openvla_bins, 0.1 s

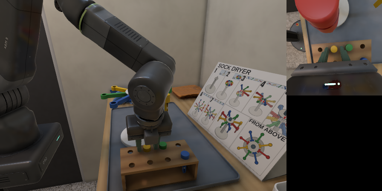R 12 150 457, -1 76 65, 99 -9 13, 38. Base. Camera 396, -4 -93 -36

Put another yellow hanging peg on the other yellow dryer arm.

128 128 128 128 128 128 0 128 128 128
